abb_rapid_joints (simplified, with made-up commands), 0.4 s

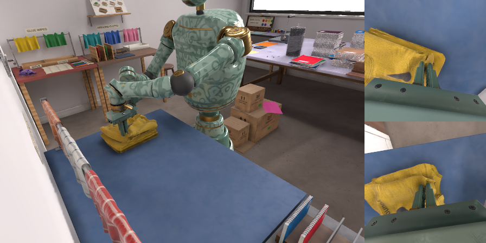R joints 37 14 -39 105 142 159 58, 434 -117 845, 1 -1 -100, -99 -16 -1, 5. L joints 79 8 -87 64 103 -98 12, 544 33 847, 0 -1 -100, 97 26 0, 7. Torso joints 323. Base. Camera 784 888 1376, -48 -73 -50, -82 57 -4
T_ROB_R: MoveAbsJ [36.8,14.4,-39.0,104.9,141.8,158.8,57.9], v10, fine, tool0;
T_ROB_R: g_MoveTo 4.7;
T_ROB_L: MoveAbsJ [78.7,8.2,-87.0,64.2,103.2,-98.1,11.7], v10, fine, tool0;
T_ROB_L: g_MoveTo 7.0;
Set_torso [323.0];
Set_base [0.0,0.0,0.0];

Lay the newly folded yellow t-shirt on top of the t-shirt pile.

T_ROB_R: MoveAbsJ [35.9,16.2,-37.2,105.6,143.1,157.9,55.4], v50, fine, tool0;
T_ROB_R: g_MoveTo 6.4;
T_ROB_L: MoveAbsJ [78.6,7.3,-86.1,60.6,103.0,-98.0,6.3], v40, fine, tool0;
T_ROB_L: g_MoveTo 6.2;
